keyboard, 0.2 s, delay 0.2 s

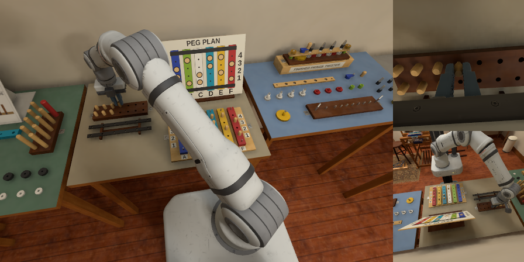R -348 640 580, -1 100 0, 99 1 17, 13. Base. Camera 675, 0 83 55, 100 0 0

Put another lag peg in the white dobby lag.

> d38 r14 s15 x13
